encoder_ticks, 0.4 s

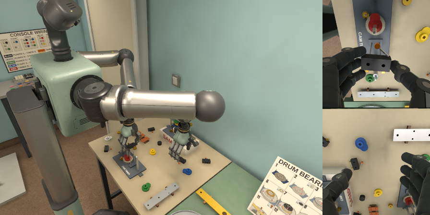R joints 99 53 -123 116 -64 -6 -34, 439 -287 188, 0 1 -100, -100 -6 0, 83, tips 0 -51 145, 23 50 147, 0 50 147, -23 50 147. L joints 88 -5 -114 117 -70 -12 24, 275 -50 167, 0 0 -100, 99 -11 0, 45, tips 0 31 145, 23 -25 146, 0 -31 147, -23 -26 146. Torso joints 939. Base. Camera -138 -809 939, 54 65 -53, 77 -64 0
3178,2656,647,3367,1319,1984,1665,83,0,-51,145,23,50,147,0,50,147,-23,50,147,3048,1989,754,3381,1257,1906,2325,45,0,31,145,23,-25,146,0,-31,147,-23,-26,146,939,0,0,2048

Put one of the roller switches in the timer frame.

3178,2655,647,3367,1318,1984,1666,84,0,-52,145,23,50,147,0,50,147,-23,50,147,3021,1967,744,3344,1258,1894,2370,30,0,27,144,23,-25,146,0,-24,146,-23,-25,146,939,0,0,2048
